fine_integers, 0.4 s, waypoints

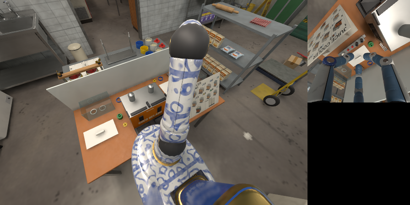R 411 -309 340, 5 -1 -100, 92 39 4, 28, tips 0 -22 147, 19 11 146, -19 11 146. Base. Camera 1 116 878, 47 -27 -84, -49 -87 0
41080,-30877,34003,17075,25783,251,2761,0,-2223,14675,1855,1076,14648,-1891,1075,14618,0,0,0

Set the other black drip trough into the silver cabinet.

48107,-23437,33202,23405,20441,473,2763,0,-2224,14671,1854,1069,14653,-1843,1100,14622,3,-13,0
